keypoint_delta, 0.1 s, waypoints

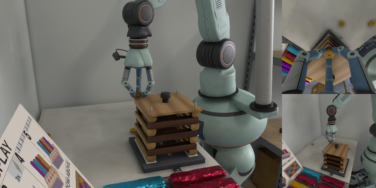R -8 249 787, 0 100 0, 88 0 47, 20, tips 0 -18 146, 16 8 145, -15 9 146. Base. Camera 444, 0 31 95, 100 0 0

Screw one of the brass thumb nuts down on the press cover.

R500499500510499518491499480t500521488i473487482m527484481 B500500500
